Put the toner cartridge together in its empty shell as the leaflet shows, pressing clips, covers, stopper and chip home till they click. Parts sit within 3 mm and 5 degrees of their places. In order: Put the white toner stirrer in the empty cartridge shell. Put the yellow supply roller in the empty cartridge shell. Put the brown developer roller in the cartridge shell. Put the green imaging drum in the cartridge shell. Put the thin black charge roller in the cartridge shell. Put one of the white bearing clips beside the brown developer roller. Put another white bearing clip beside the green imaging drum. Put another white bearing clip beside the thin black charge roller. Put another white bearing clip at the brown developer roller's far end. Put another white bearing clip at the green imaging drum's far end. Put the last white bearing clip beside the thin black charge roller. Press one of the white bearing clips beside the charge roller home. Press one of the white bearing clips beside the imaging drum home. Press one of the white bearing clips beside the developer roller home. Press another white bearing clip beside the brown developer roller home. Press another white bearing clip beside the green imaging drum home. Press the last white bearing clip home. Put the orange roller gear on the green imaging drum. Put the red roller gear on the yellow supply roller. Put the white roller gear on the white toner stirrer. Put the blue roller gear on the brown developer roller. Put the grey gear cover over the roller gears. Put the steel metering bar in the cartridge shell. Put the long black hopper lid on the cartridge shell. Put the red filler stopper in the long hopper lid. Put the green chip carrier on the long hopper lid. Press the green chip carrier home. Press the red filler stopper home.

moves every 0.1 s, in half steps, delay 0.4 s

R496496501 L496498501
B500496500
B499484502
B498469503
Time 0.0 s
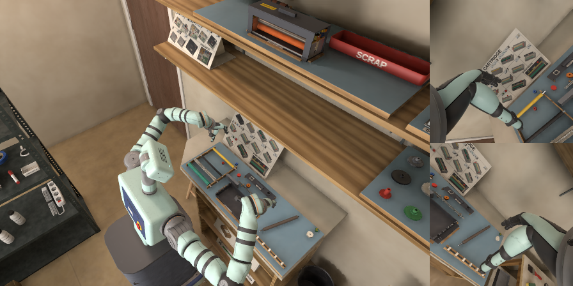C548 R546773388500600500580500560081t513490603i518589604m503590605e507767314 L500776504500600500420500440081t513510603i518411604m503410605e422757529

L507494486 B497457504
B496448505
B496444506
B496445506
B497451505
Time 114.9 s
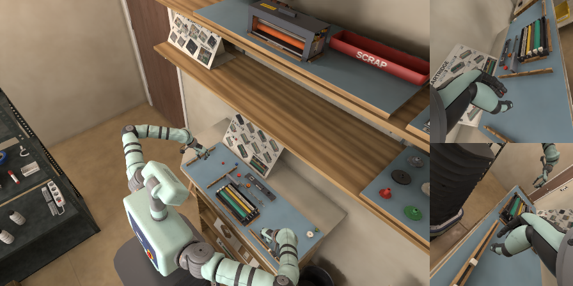C548 R555837381500600501438500578009t513524605i513555606m505537562e549757305 L474820502501600500401501511018t513476605i518445605m503446605e380759497

R498498499
hold
hold
R498498499
hold
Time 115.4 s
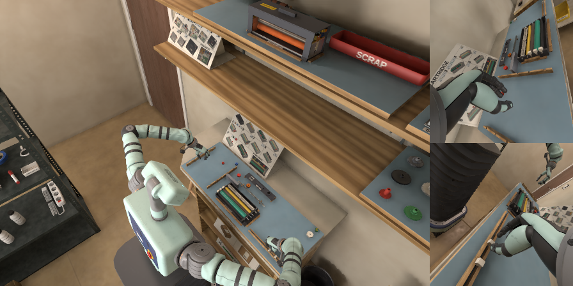C548 R560844375500600500438500578009t513524605i513555606m505537562e549760304 L474820502501600500401501511018t513476605i518445605m503446605e380759497

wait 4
R497496500
hold
hold
hold
R498506499
R498516499
R498518499
R498514499
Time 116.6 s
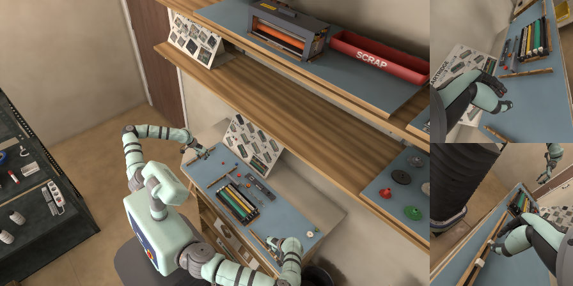C548 R560843375500600500438500578009t513524605i513555606m505537562e549760304 L474820502501600500401501511018t513476605i518445605m503446605e380759497

R498506499
hold
hold
Rt500504500i500496500
Rt500506500i500494500
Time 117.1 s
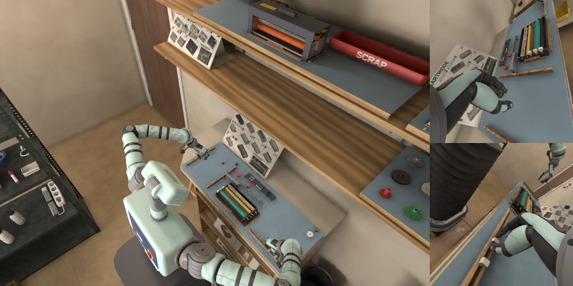C548 R560848375500600500438500578009t513524605i513555606m505537562e549762305 L474820502501600500401501511018t513476605i518445605m503446605e380759497

Ri501493500
Rt500506500i501493500
Rt500505500i501493500
Rt500503499i500495498
Rt501507497i502492496m500500498
Rt501508497i501493497m500500497
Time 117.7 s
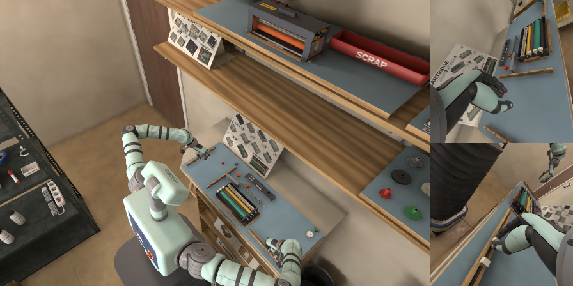C548 R560848375500600500438500578001t513529605i513549606m505537562e549762305 L474820502501600500401501511018t513476605i518445605m503446605e380759497

R498496499t501509497
R498482499t501507498m500500497
R497468503
R487456523
R476452545t501507498m500500497
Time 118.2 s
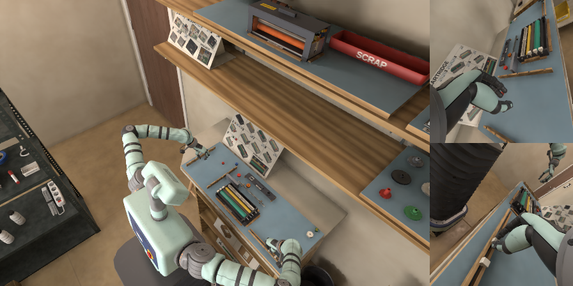C548 R560848375500600500438500578000t513530605i514547606m505537560e549762305 L474820502501600500401501511018t513476605i518445605m503446605e380759497

R466462568e516486541
R458478587e522496562
R455490594m500501498e523502570
R452494595e521506579
R453496590e517506581
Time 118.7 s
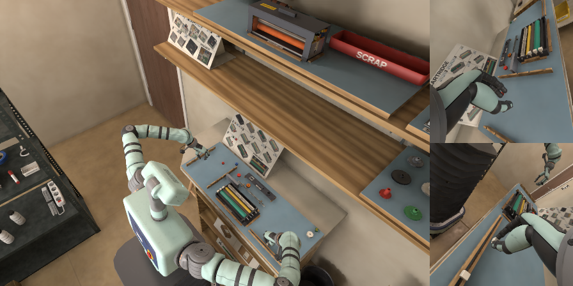C548 R557838382501600500438500578000t513530605i513547606m505537557e549759306 L474820502501600500401501511018t513476605i518445605m503446605e380759497

R457498586e512502584
R460502578
R466502568
R477506548
R485508529
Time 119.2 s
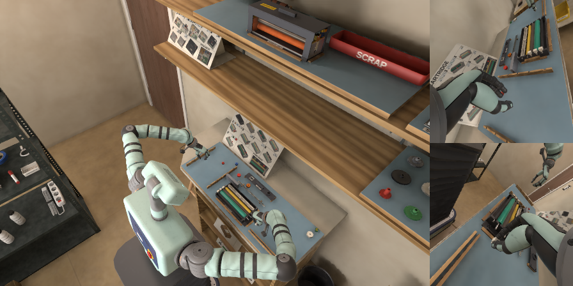C548 R545837407500600499437501578000t513530605i513547606m505538554e555758325 L474820502500600500401501511018t513476605i518445605m503446605e380759497

R493504512
hold
hold
hold
hold
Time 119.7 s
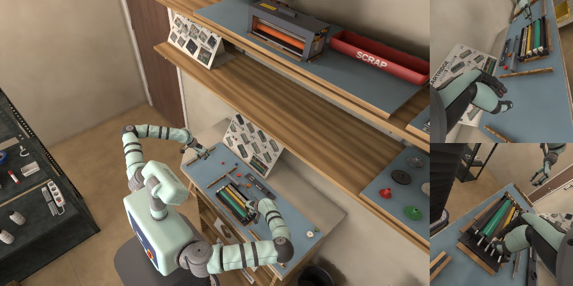C548 R538839422500600500438500578000t513530605i513547606m505538554e555760341 L474820503501600500401501511018t513476605i518445605m503446605e380759497

hold
hold
R500498497
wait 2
R501498496
R501498496502502501500
R501500496
R500504497502502501500
R500508497
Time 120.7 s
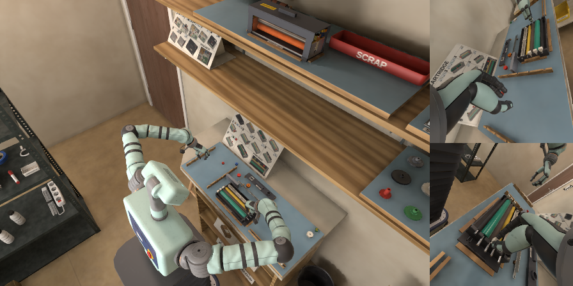C548 R538839422500600500438500578000t513530605i513547606m505538554e555760341 L474820502501600500401501511018t513476605i518445605m503446605e380759497

R500510497
hold
hold
hold
hold
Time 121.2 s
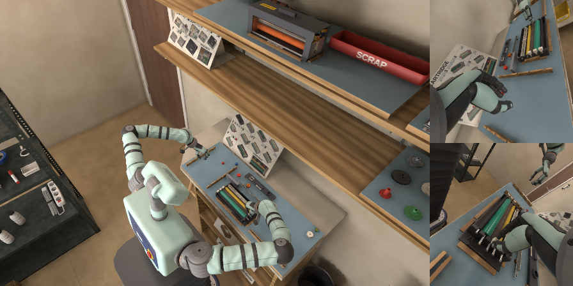C548 R539840421499600501439499579000t513530605i513547606m505538554e556762340 L474820502501600500401501511018t513476605i518445605m503446605e380759497

hold
Rt501504499i501496499
Rt499500500i500499500
Rt500499500i500501500
Rt500498500i500502500
Rt500498500
Rt500497500i499503500
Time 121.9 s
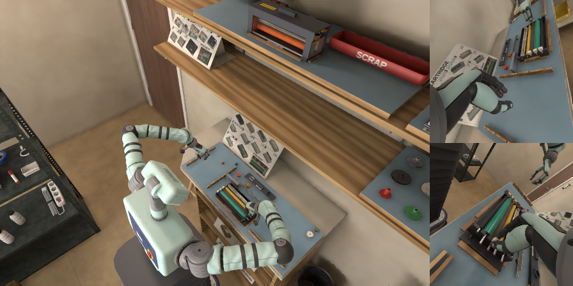C548 R539841421499600501439499579000t513530605i513548606m505538554e556762340 L474820503501600500401501511018t513476605i518445605m503446605e380759497

R498498499t500496500i499506499m500500502
Ri499505499m500499505
Ri500503500m500499505
Ri500501500m500500503
Rm500500502
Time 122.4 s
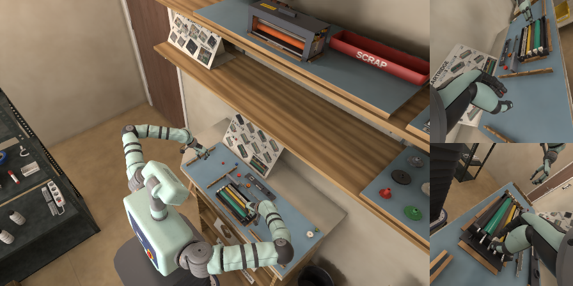C548 R539841421499600501439499579005t512527605i513551606m505538554e556762340 L474820503501600500401501511018t513476605i518445605m503446605e380759497

Rm500500502
R500494497m500500502
R500492497m500500502
R501484496
R502470491e498480496
R511468473
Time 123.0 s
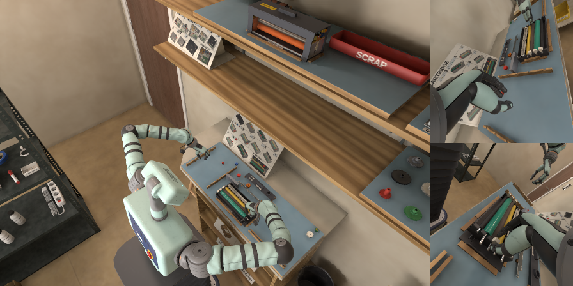C548 R539841421499600501439499579009t512524605i513555605m505537560e556762340 L474820503501600500401501511018t513476605i518445605m503446605e380759497

R526478442
R538490418
R544494410500498500500
R546498408e488496429
R547498407
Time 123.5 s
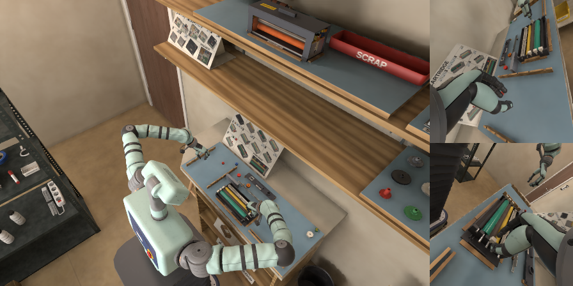C548 R541836417500600501439499579009t512524605i513555605m505537562e555759337 L474820503501600500401501511018t513476605i518445605m503446605e380759497

R546498408
R546498408497498500500
R543502411
R541506415
R538514425498500499500e486496473
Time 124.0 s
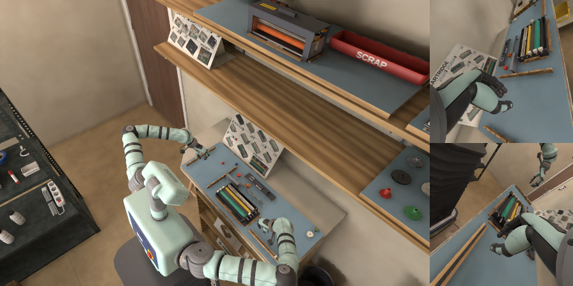C548 R553835393500600502438499579009t512524605i513555605m505537562e553758316 L474820502501600500401501511018t513476605i518445605m503446605e380759497

R529524439e494504485
R521528458
R510528478
R503520490
hold
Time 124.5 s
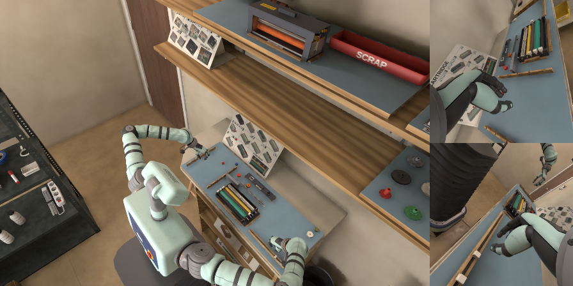C548 R564838371500600501438499578009t512524605i513555605m505537562e547758302 L474820502501600500401501511018t513476605i518445605m503446605e380759497

R498500499498500499500
hold
hold
hold
hold
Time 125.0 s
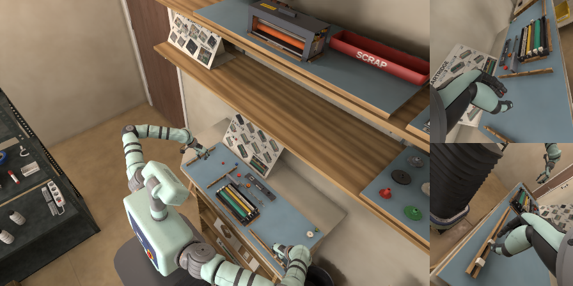C548 R567844366500600500438500578009t512524605i513555605m505537562e547760301 L474820502501600500401501511018t513476605i518445605m503446605e380759497

hold
R497496500
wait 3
R498506499
R498514499
R498514499
R498512499
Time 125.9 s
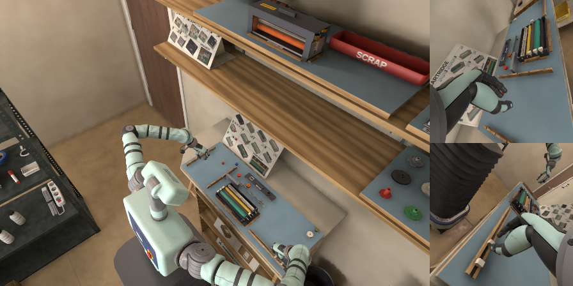C548 R567844367500600500438500578009t512524605i513555605m505537562e547760301 L474820502501600500401501511018t513476605i518445605m503446605e380759497

hold
R498500499
hold
hold
Rt500504500i500497500
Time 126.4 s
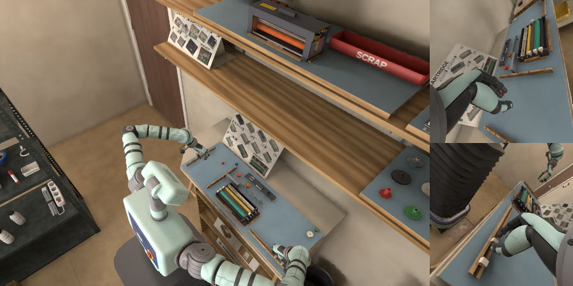C548 R567847367500600500438500578009t512524605i513555605m505537562e548762302 L474820502501600500401501511018t513476605i518445605m503446605e380759497

Rt500506500i500495500
hold
Rt500506500i500495500
Rt500505500i500495500
Rt500503500i500497500
Rt501505498i501495498
Rt501507497i501493497m500500497
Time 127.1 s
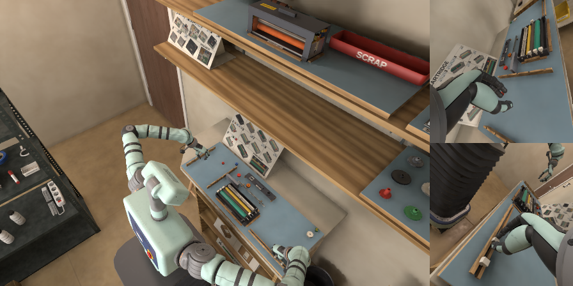C548 R567848366500600500438500578003t512529605i513551605m505537562e548762302 L474820502501600500401501511018t513476605i518445605m503446605e380759497

R497496500
R497484500t501509497i502491497
R496468502m500500497
R486456517i501492498
R474450538
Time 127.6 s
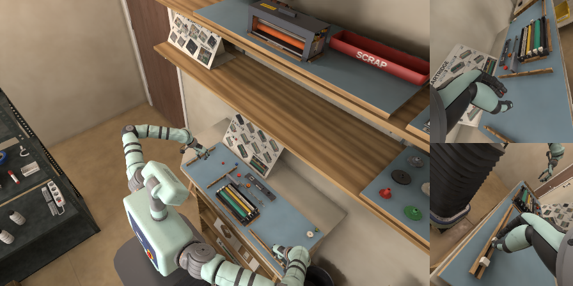C548 R567847366500600500438500578000t513531605i513549606m505537561e548762302 L474820502501600500401501511018t513476605i518445605m503446605e380759497

R460462563m500500497
R449478579
R445490584
R444496586e523502560
R444496586e523502567
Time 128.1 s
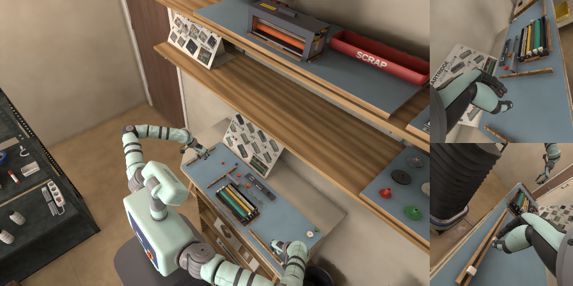C548 R564839371501600500438501578000t513531604i513549606m505537557e547759301 L474820502501600500401501511018t513476605i518445605m503446605e380759497

R444496586e520502570
R446498583e517500575
R447498578
R452500572
R459504560
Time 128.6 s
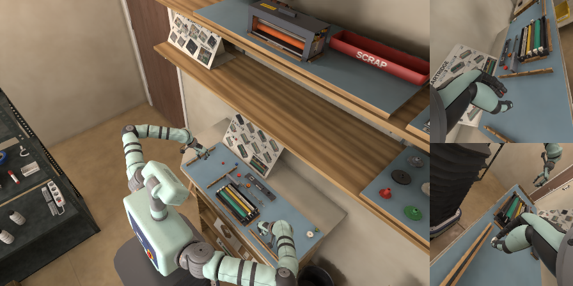C548 R550837394500600499437501578000t513531604i513549606m505537555e552759315 L474820502500600500401501511018t513476605i518445605m503446605e380759497

R472504541
R483506525
R490504510
hold
hold
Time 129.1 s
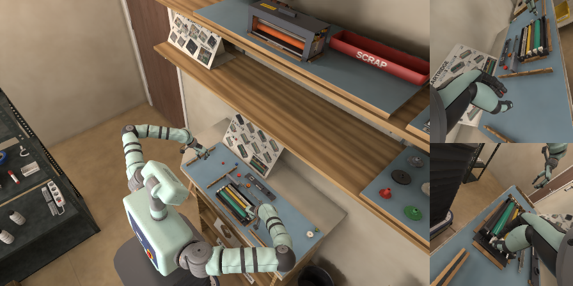C548 R536838415500600499437501578000t513532604i513549606m505537555e555759334 L474820503501600500401501511018t513476605i518445605m503446605e380759497

hold
hold
hold
hold
R501498496
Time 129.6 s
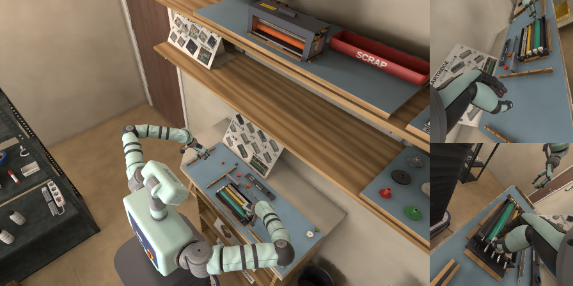C548 R534839419500600500438500578000t513531604i513549606m505537555e555760338 L474820502501600500401501511018t513476605i518445605m503446605e380759497

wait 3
R501496498502502504500
R503496497502504507500
R504498495502504510500
R504500498502504510500
R503504497
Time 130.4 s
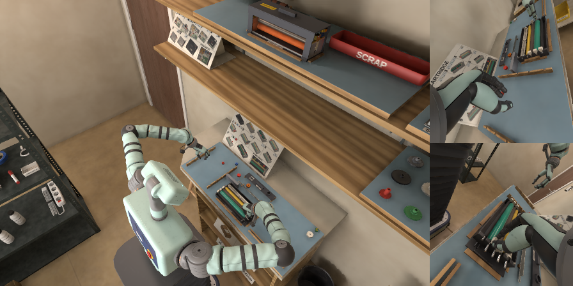C548 R534839418500600500438500578000t513532604i513549606m505537555e556760338 L474820502501600500401501511018t513476605i518445605m503446605e380759497

R500506497500502503500t501508498i502491497m500500499
R498508499
R498508499
hold
hold
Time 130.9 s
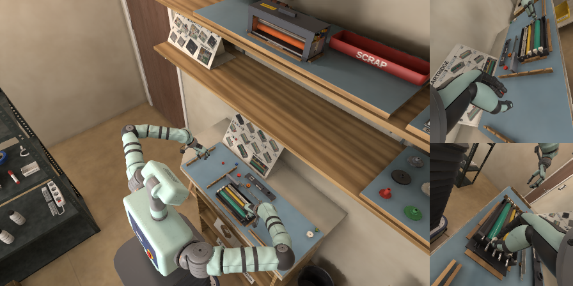C548 R535839418493600501440495580000t513532604i513549606m505537555e556764335 L474820502501600500401501511018t513476605i518445605m503446605e380759497

hold
hold
hold
Rt500504499i500495499
Rt500501500i500500501
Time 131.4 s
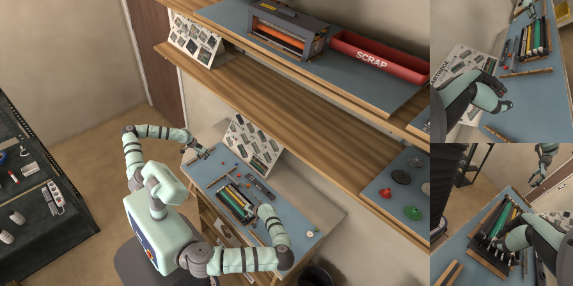C548 R535841418493600502441494580000t513531605i514548606m505537554e556765336 L474820502501600500401501511018t513476605i518445605m503446605e380759497

Rt500499500i500501500
Rt500498500i500501499
Rt500497500i500502499
Rt500497500i500503500
Rt500495500i499505500m500499502
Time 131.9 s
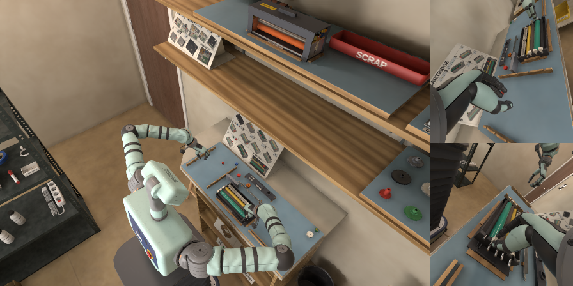C548 R535841418493600502441494580000t513531605i514550607m505537554e556765336 L474820502501600500401501511018t513476605i518445605m503446605e380759497

Ri499503500m500498504
Ri499502499m500500506
Rm500500504
Rm500500503
Rm500500502
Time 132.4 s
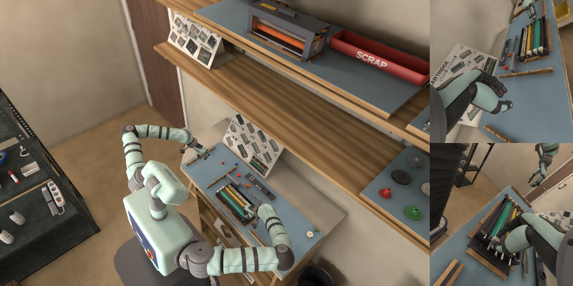C548 R535841418493600501441495580006t512526605i514554606m505537555e556765336 L474820503501600500401501511018t513476605i518445605m503446605e380759497

Ri500499500m500500502
hold
R498494499m500501501
R498488499m500501501
R503480490e499484494
R510470478501500498500
R524470458
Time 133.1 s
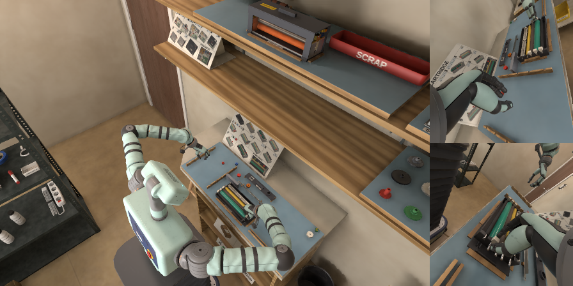C548 R535841418493600501441495580008t512525605i513554605m506536561e556765336 L474820502501600500401501511018t513476605i518445605m503446605e380759497

R542480431500498497500
R553490412
R558496406498498496500e485496426
R558498406498496496500e483492438
R557498407e481496441
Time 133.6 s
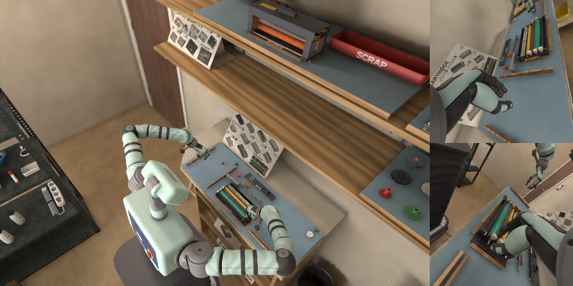C548 R539836412494600502441495580008t512525605i513554605m506537562e555761330 L474820503501600500401501511018t513476605i518445605m503446605e380759497

R557498407497498497500e480496445
R558498406498498496500e479492452
R557502407498498496500
R555504413
R548514421497498497500
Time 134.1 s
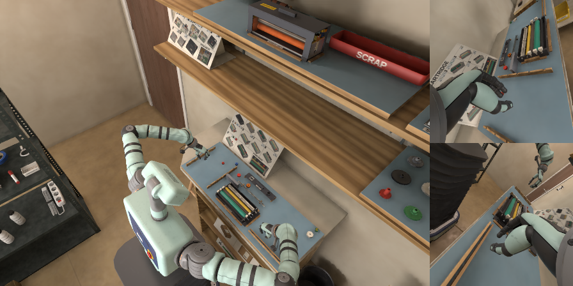C548 R555835386497600502439497579008t512525605i513554605m506537562e551760310 L474820502501600500401501511018t513476605i518445605m503446605e380759497

R541524433 L498498499
R528530453
R513530474500500497500
R503522490
hold
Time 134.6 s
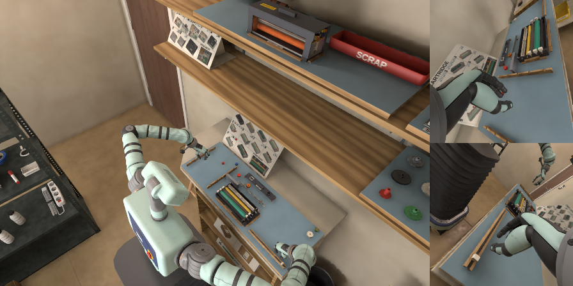C548 R570838363499600500438499578008t512525605i513554605m506537562e546759299 L474820502501600500401501511018t513476605i518445605m503446605e380759497

hold
hold
hold
hold
hold
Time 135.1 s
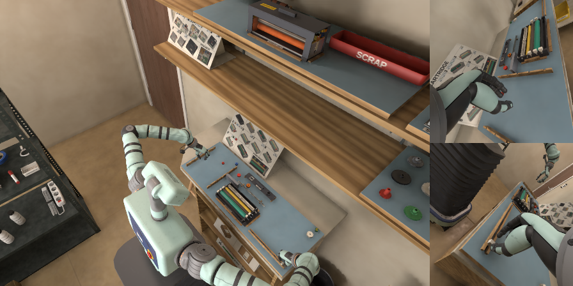C548 R573844358500600500438500578008t512525605i513554605m506537562e546762298 L474820502501600500401501511018t513476605i518445605m503446605e380759497

hold
hold
R497496500
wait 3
R498506499
R500516497
R501518498499500502500
R500514500
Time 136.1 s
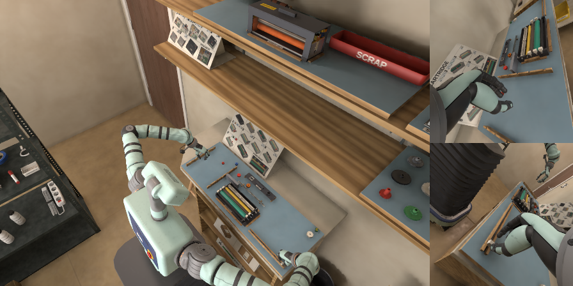C548 R573843358501600500438500578008t512525605i513554605m506537562e546762298 L474820502501600500401501511018t513476605i518445605m503446605e380759497

hold
hold
hold
Rt500507499i500496500
R498498499
